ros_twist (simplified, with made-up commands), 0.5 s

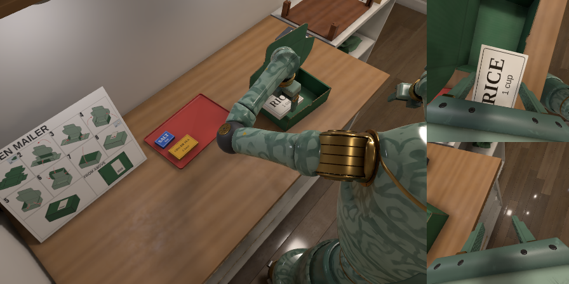R 500 -97 142, 52 -3 -86, -8 -100 -1, 60. L 462 317 129, 15 -13 -98, -65 -76 0, 90. Base. Camera -364 469 989, 58 7 -81, 11 -99 0

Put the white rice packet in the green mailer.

right_twist: {linear: {x: 0.000, y: 0.000, z: 0.000}, angular: {x: 0.00, y: 0.00, z: 0.00}}
right_gripper: {position: 0.060}
left_twist: {linear: {x: 0.187, y: -0.104, z: 0.001}, angular: {x: -0.01, y: 0.00, z: -0.04}}
left_gripper: {position: 0.079}
cmd_vel: {linear: {x: 0.000, y: 0.000}, angular: {z: 0.000}}
